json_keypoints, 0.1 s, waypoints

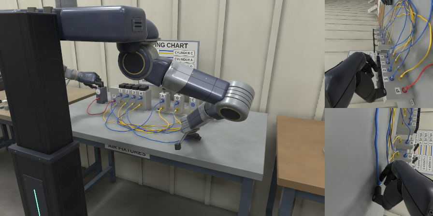R 482 -285 852, 66 -38 -64, 50 86 0, 4, tips 17 33 106, 18 60 108, 6 44 74, -10 40 66, -22 39 59. L 571 353 1012, 77 -13 -63, 0 98 -21, 12, tips 17 -28 107, 18 -66 108, 6 -44 74, -10 -40 66, -22 -39 59. Base. Camera -538 -563 1366, 86 39 -33, 41 -91 0
{"right": {"points": [402.6, -238.5, 929.5, 476.0, -295.0, 852.3, 488.1, -274.3, 852.3], "thumb": [17.2, 33.0, 105.9], "index": [18.1, 60.3, 107.5], "middle": [6.5, 43.6, 74.0], "ring": [-10.0, 40.4, 66.2], "little": [-21.8, 39.4, 59.0]}, "left": {"points": [479.3, 368.4, 1087.7, 571.2, 368.3, 1008.8, 571.3, 337.3, 1015.4], "thumb": [17.2, -28.2, 106.7], "index": [17.6, -66.3, 107.5], "middle": [6.2, -43.6, 74.1], "ring": [-9.9, -40.5, 66.1], "little": [-21.6, -39.4, 59.2]}, "base": [0.0, 0.0, 0.000]}

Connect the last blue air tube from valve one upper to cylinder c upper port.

{"right": {"points": [402.7, -240.0, 929.3, 477.0, -294.3, 851.7, 487.1, -277.0, 851.8], "thumb": [17.3, 34.2, 106.0], "index": [17.9, 56.4, 107.7], "middle": [5.7, 43.6, 74.8], "ring": [-10.1, 40.2, 66.1], "little": [-21.4, 39.5, 58.7]}, "left": {"points": [479.5, 368.9, 1088.1, 571.3, 368.3, 1009.1, 571.2, 336.9, 1015.8], "thumb": [17.4, -27.4, 106.8], "index": [17.5, -66.5, 107.6], "middle": [6.6, -43.3, 73.9], "ring": [-9.9, -40.6, 66.2], "little": [-21.0, -39.5, 58.2]}, "base": [-0.3, 0.0, 0.000]}
